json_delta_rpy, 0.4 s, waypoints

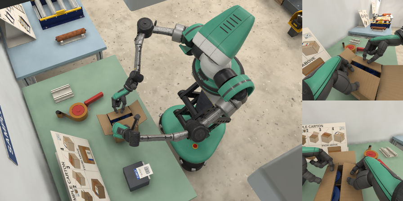R 614 -56 151, 24 58 -78, 92 -39 0, 2, tips 18 35 124, 15 60 126, 6 43 74, -10 40 66, -21 39 60. L 635 38 153, -36 -40 -84, -72 69 -2, 21, tips 15 -20 124, 16 -70 124, 6 -44 74, -10 -40 66, -21 -39 60. Base. Camera 871 692 1577, -27 -44 -86, -89 46 5

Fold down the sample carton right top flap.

{"right": {"position": {"x": -13.3, "y": 9.1, "z": -20.0}, "rotation": {"roll": -0.2, "pitch": 0.2, "yaw": 0.1}, "grip": 0.07, "thumb": {"thumb_x": -2.9, "thumb_y": -3.3, "thumb_z": 0.3}, "index": {"index_x": -0.2, "index_y": 0.3, "index_z": 0.0}, "middle": {"middle_x": 0.0, "middle_y": -0.1, "middle_z": 0.3}, "ring": {"ring_x": -0.1, "ring_y": 0.1, "ring_z": -1.0}, "little": {"little_x": 0.4, "little_y": -0.1, "little_z": -0.8}}, "left": {"position": {"x": 12.8, "y": -40.4, "z": -10.0}, "rotation": {"roll": 0.4, "pitch": -0.4, "yaw": 0.1}, "grip": 0.27, "thumb": {"thumb_x": 0.1, "thumb_y": 0.2, "thumb_z": 0.0}, "index": {"index_x": -1.1, "index_y": -8.4, "index_z": 0.9}, "middle": {"middle_x": 0.0, "middle_y": -0.2, "middle_z": -0.9}, "ring": {"ring_x": -0.1, "ring_y": -1.0, "ring_z": -1.3}, "little": {"little_x": -0.3, "little_y": -1.1, "little_z": -1.3}}}
